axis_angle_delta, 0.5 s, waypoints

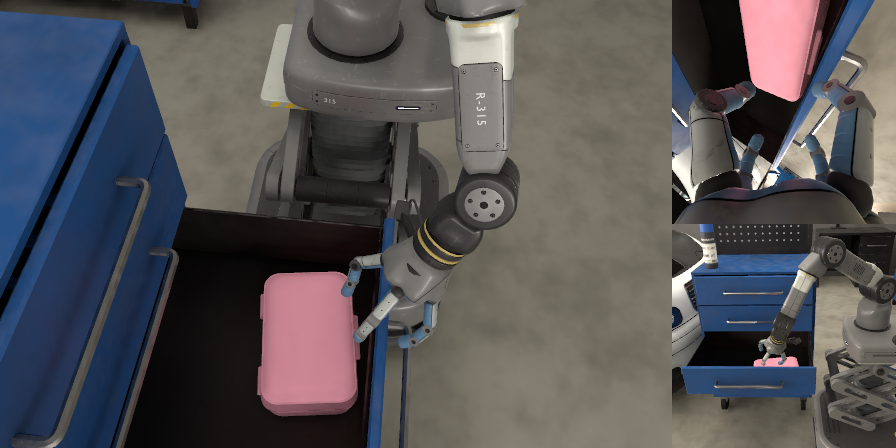R 435 70 185, 27 -44 -86, 53 81 -25, 81, tips 0 -47 123, 47 0 123, 0 47 123, -46 0 123. Camera 774 46 886, -56 -5 -83, -11 99 1

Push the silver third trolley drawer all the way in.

position: 0.2 8.1 -5.8; rotation: -0.18 -0.03 0.98 19.3; gripper: 8.0; thumb: 0.0 -0.1 0.1; index: 0.0 0.0 -0.1; middle: 0.0 0.0 0.0; ring: 0.0 0.0 0.0
